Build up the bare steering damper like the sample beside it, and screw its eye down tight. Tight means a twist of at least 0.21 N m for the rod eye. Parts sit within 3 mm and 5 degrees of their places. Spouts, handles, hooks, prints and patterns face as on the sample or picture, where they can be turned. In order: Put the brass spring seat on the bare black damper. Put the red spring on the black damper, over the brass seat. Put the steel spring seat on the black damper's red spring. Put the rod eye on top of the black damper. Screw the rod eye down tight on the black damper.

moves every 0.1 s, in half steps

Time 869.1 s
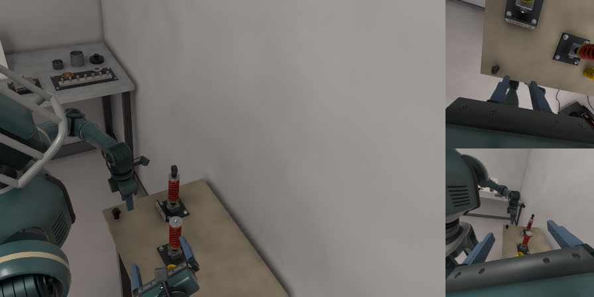C540 R480690383470519594583457535110e451731300 L440757479504600499552497415040e384713530

L441548557501482509500
L454546547501490504500
L467542534
L479530521
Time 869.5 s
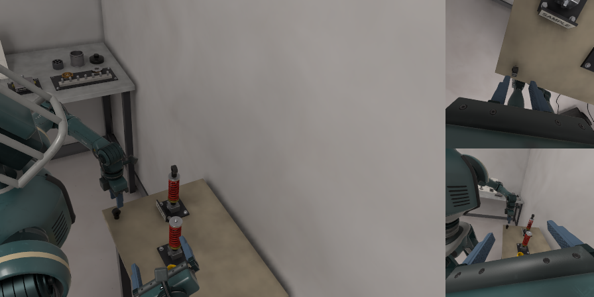C540 R480690383470519594583457535110e451731300 L429767489500600500560500420040e368708532

L488518511
L497510503
L499504502
hold
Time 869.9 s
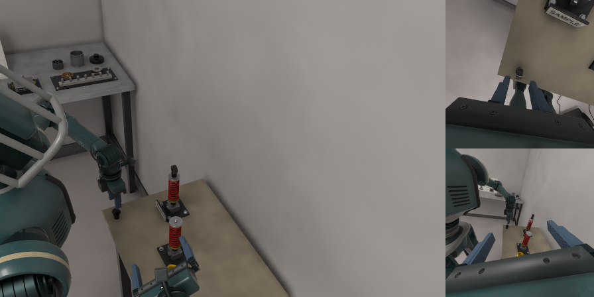C540 R480690383470519594583457535110e451731300 L427770491500600500560500420040e366707532

hold
hold
L498508499
L499520498499500502500
L499534498
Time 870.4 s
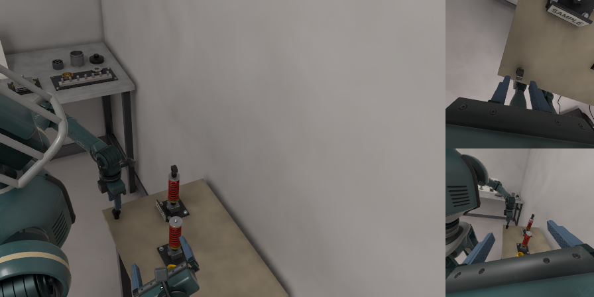C540 R480690383470519594583457535110e451731300 L427772490500600500560500420040e366708532

L500542500
L500544500
L500540500500500500485
L500530500
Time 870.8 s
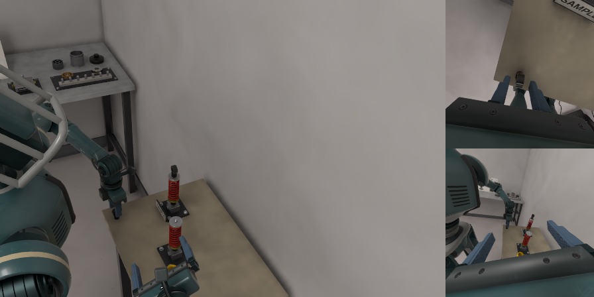C540 R480690383470519594583457535110e451731300 L427781490499600500560500420038e367711531

L500522500
hold
hold
L500500500
hold
hold
hold
L500500500500500500475
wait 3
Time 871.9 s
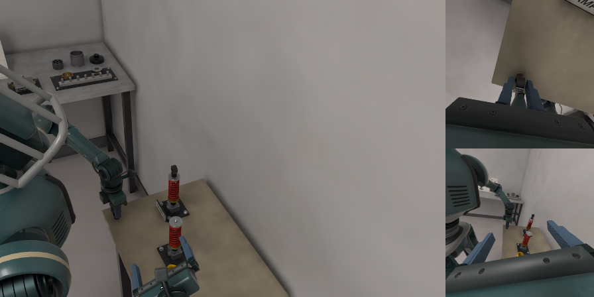C540 R480690383470519594583457535110e451731300 L427784490499600500560500420025e367713531

hold
hold
hold
hold
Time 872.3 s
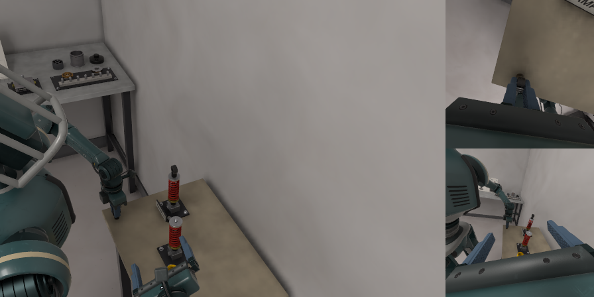C540 R480690383470519594583457535110e451731300 L427784490499600500560500420014e367713531

Le507488504
Le514476509
Le518472510
Le516474509
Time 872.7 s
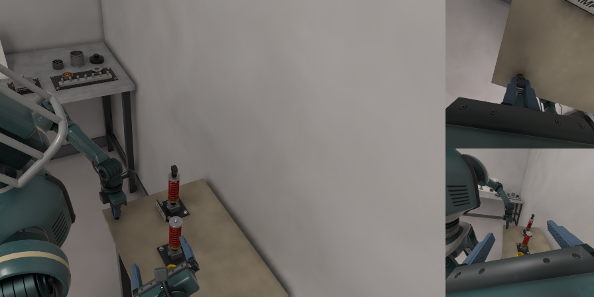C540 R480690383470519594583457535110e451731300 L427784490499600500560500420014e369708532

Le516474509
Le517474507
Le517474507
Le519474506
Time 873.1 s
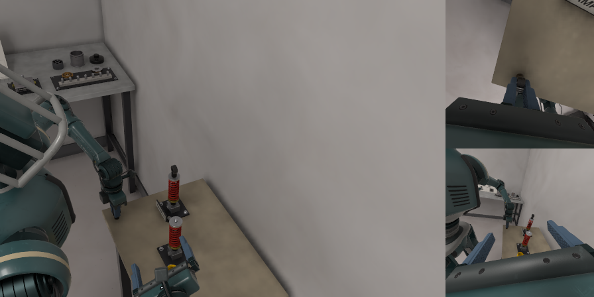C540 R480690383470519594583457535110e451731300 L427784490500600500560500420014e373703534

Le519472506
Le518476503
Le518476503
L500496500e516476503
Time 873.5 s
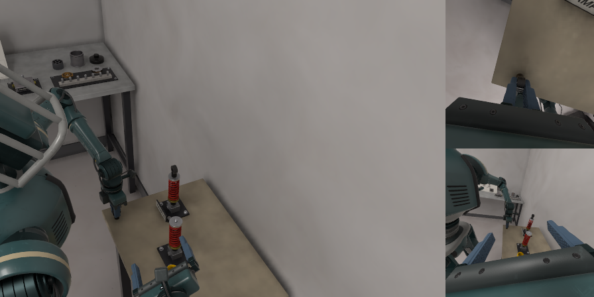C540 R480690383470519594583457535110e451731300 L427784490500600500560500420014e376697535

L502486499e508482502
L509472492502498501500
L518456482502490501500
L528450475500480500500
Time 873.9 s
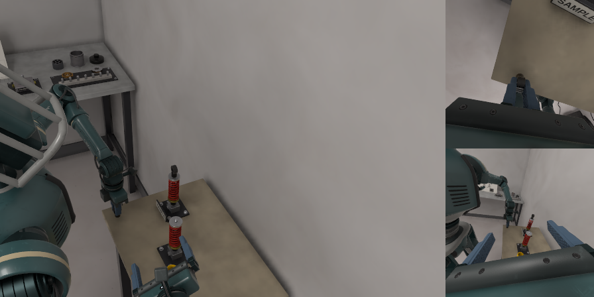C540 R480690383470519594583457535110e451731300 L429778488499600500563501422014e379694535

L533452473500470500500
L532458472500464500500
L529462473499462498500
L529464473499464498500
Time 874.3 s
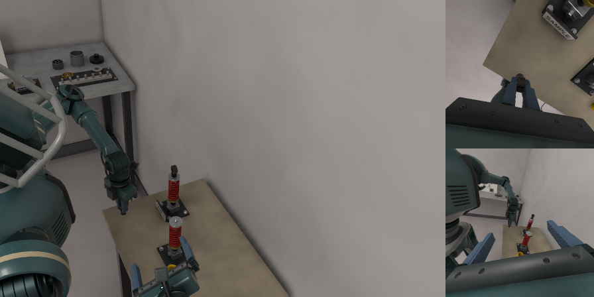C540 R480690383470519594583457535110e451731300 L436768482500600500581500441014e387693534

L528466475500464500500e542486492
L528468475500462500500e543488490
L528468475500462500500
L527468475500464500500
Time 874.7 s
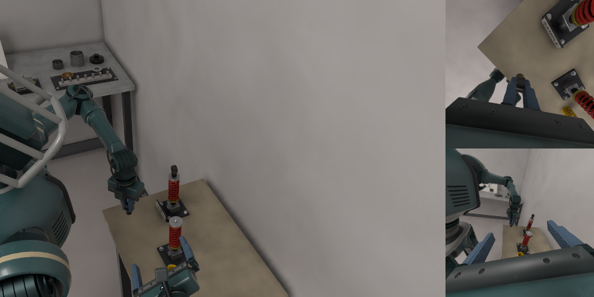C540 R480690383470519594583457535110e451731300 L443761477500600500594500466014e396691533

L528468475498464499500
L531468474498464499500
L531468474500464500500
L531468474500462500500
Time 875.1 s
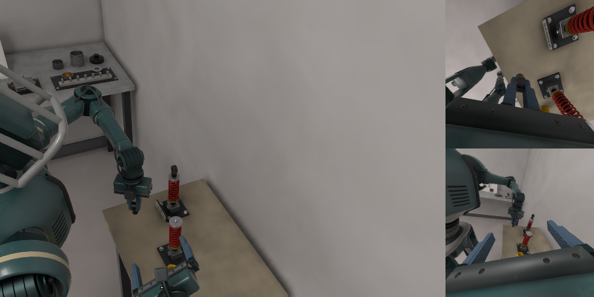C540 R480690383470519594583457535110e451731300 L450754471499600500600501493014e404690530

L532468472501462498500
L533466473501464498500e542484477
L536464471500464500500e542476477
L541462469498464499500e544478474
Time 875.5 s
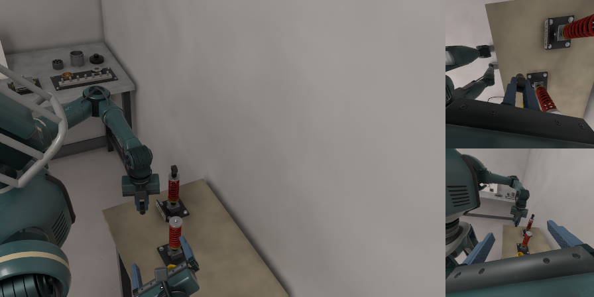C540 R480690383470519594583457535110e451731300 L457746465499600500598500522014e413686525

L547460464499464498500e545480470
L543464463500470500500e547442462
L533476475499480502500e534382456
L527482485500486500500e519364451
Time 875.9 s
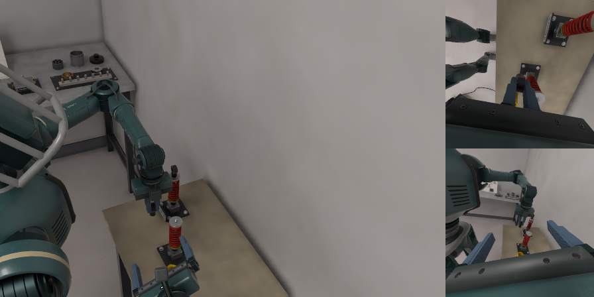C540 R480690383470519594583457535110e451731300 L466739458499600500590501543014e423672517

L526482489501488498500e513396452
L527482487501490498500e514432454
L527484485500490500500e515454457
L538480478500492500500e518462453
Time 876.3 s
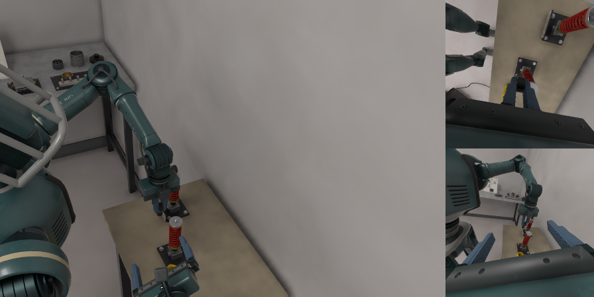C540 R480690383470519594583457535110e451731300 L473735455500600500586500551014e426654507

L551478472500496500500e527480452
L545482476500498500500
L532490485
L517496493
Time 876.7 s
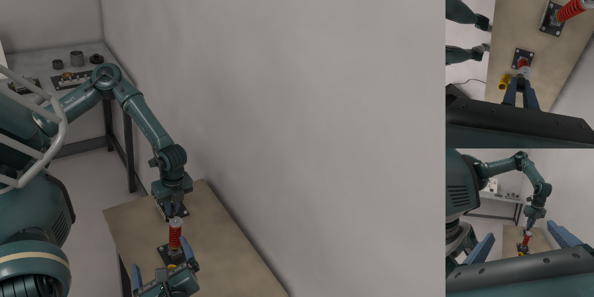C540 R480690383470519594583457535110e451731300 L482732450500600500585500553014e431652499

hold
hold
L500500500
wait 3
L504502507
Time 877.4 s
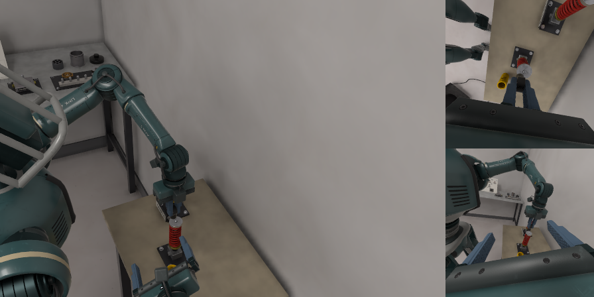C540 R480690383470519594583457535110e451731300 L483732450500600500585500553014e432652498

L509506513498500501500
L510512514
L507518511498500499500
L503518505
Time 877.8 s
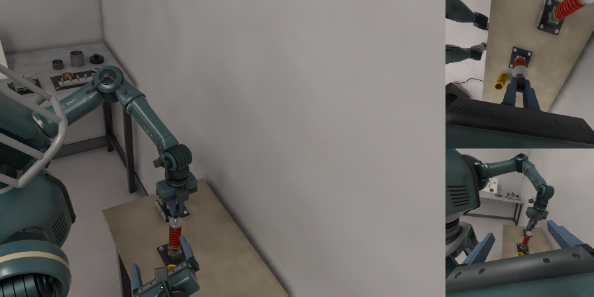C540 R480690383470519594583457535110e451731300 L485734452499600499585501553014e432654500

L501514502
L500512500
L501512498
L501510498
